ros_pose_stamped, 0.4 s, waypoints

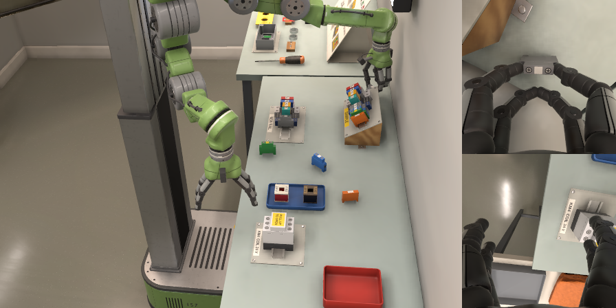R 241 -493 145, 0 0 -100, 98 19 0, 126, tips 18 -74 147, 18 74 147, -18 74 147, -18 -74 147. L 669 253 50, 0 0 -100, -53 85 0, 36, tips 19 24 146, 18 -28 147, -18 -6 145, -18 3 145. Base. Camera 487 -1551 1142, -16 77 -62, 99 15 -7
right_pose: {position: {x: 0.2408, y: -0.4927, z: 0.1451}, orientation: {x: -0.637, y: -0.771, z: 0.000, w: 0.002}}
right_gripper: {position: 0.1261}
right_thumb: {thumb_x: 0.0184, thumb_y: -0.0739, thumb_z: 0.1467}
right_index: {index_x: 0.0184, index_y: 0.0737, index_z: 0.1467}
right_middle: {middle_x: -0.0184, middle_y: 0.0737, middle_z: 0.1467}
right_ring: {ring_x: -0.0184, ring_y: -0.0737, ring_z: 0.1467}
left_pose: {position: {x: 0.6686, y: 0.2532, z: 0.0499}, orientation: {x: 0.276, y: -0.961, z: 0.000, w: 0.002}}
left_gripper: {position: 0.0357}
left_thumb: {thumb_x: 0.0187, thumb_y: 0.0239, thumb_z: 0.1462}
left_index: {index_x: 0.0184, index_y: -0.0279, index_z: 0.1472}
left_middle: {middle_x: -0.0184, middle_y: -0.0063, middle_z: 0.1452}
left_ring: {ring_x: -0.0184, ring_y: 0.0029, ring_z: 0.1450}
base: {forward: 0.0000, left: 0.0000, turn_left: 0.000}

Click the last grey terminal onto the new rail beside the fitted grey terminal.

right_pose: {position: {x: 0.2407, y: -0.4929, z: 0.1454}, orientation: {x: -0.637, y: -0.771, z: -0.001, w: 0.001}}
right_index: {index_x: 0.0184, index_y: 0.0736, index_z: 0.1467}
right_middle: {middle_x: -0.0184, middle_y: 0.0736, middle_z: 0.1467}
right_ring: {ring_x: -0.0184, ring_y: -0.0736, ring_z: 0.1467}
left_pose: {position: {x: 0.6230, y: 0.2284, z: 0.1102}, orientation: {x: 0.135, y: -0.991, z: 0.000, w: 0.001}}
left_gripper: {position: 0.0161}
left_thumb: {thumb_x: 0.0186, thumb_y: -0.0069, thumb_z: 0.1308}
left_index: {index_x: 0.0184, index_y: 0.0183, index_z: 0.1222}
left_middle: {middle_x: -0.0184, middle_y: 0.0325, middle_z: 0.1165}
left_ring: {ring_x: -0.0184, ring_y: -0.0347, ring_z: 0.1153}
